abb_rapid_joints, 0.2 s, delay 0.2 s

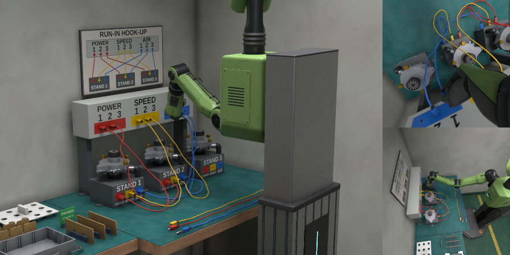R joints 51 16 72 -99 -127, 678 -380 265, 54 -70 -47, -6 53 -85, 0, tips 15 37 124, 16 59 125, 7 45 63, -10 44 55. Torso joints 714. Base. Camera -930 1426 733, 63 -74 -21, -76 -65 -1
MoveAbsJ [51.2,15.6,72.5,-98.9,-126.7], vmax, fine, tool0;
g_MoveTo 0.0;
Set_thumb [15.2,37.3,123.9];
Set_index [15.7,58.9,125.1];
Set_middle [6.8,45.1,63.2];
Set_ring [-9.9,43.6,55.5];
Set_torso [713.5];
Set_base [0.0,0.0,0.0];

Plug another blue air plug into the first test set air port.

MoveAbsJ [52.7,15.2,69.7,-97.3,-126.7], vmax, fine, tool0;
Set_thumb [17.8,62.4,112.9];
Set_index [21.7,31.1,111.2];
Set_middle [6.8,44.6,63.2];
Set_ring [-9.9,43.6,55.4];
Set_base [0.1,0.0,0.0];
